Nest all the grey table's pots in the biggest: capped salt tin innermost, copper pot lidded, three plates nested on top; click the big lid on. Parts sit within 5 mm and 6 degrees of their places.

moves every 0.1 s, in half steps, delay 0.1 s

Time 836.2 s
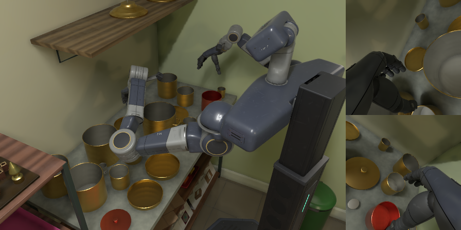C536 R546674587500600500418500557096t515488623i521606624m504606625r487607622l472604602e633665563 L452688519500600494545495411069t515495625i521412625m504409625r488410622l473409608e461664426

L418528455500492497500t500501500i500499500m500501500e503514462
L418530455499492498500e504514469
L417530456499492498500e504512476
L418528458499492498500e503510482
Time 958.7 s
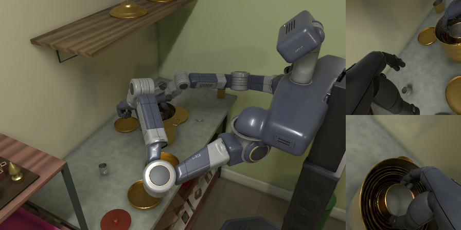C536 R481712537499600499406500534065t515507624i524587625m506586625r490543556l478542551e581674553 L461673476500600500560500420087t515504625i524402626m506402625r490460566l479461560e490658387

hold
Rt501527497i498487500m500487498
R503498500
hold
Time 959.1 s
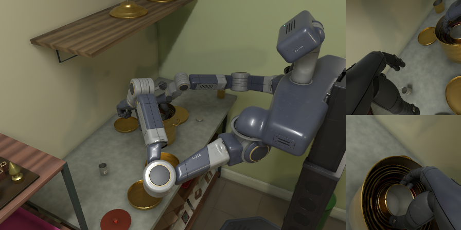C536 R482712537499600499406500534065t515507624i524587626m506586625r490543556l478542551e581674553 L461673476500600500560500420087t515504625i524402626m506402625r490460566l479461560e490657387

hold
Rt502530496i499486499m500486498
R504498502m500485498
hold
Rm500485497
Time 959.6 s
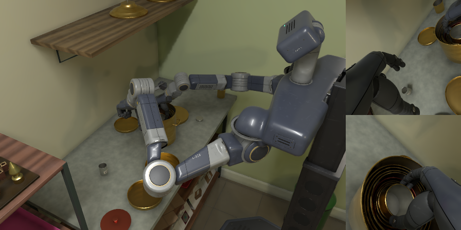C536 R482713538499600499406500534065t515507624i524587626m506586626r490543556l478542551e582674554 L461673476500600500560500420087t515504625i524402626m506402625r490460566l479461560e490657387

hold
Rt501522498i499490499m500489498
Rt500508500i500497500m500496500
Rt500499500i500501500m500501500
Rt500498500i500502500m500502500
